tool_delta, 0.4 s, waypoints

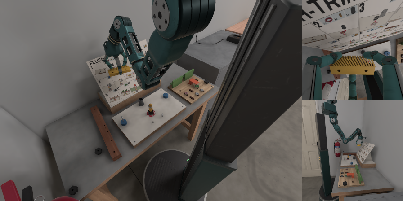R -207 438 681, -1 100 0, 99 1 -14, 68, tips 0 -40 152, 35 20 151, -39 23 152. Base. Camera 709, -3 72 69, 100 5 0

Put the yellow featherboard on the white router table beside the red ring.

R428622575500499482486t500512497i484491495m521488494 B500500500
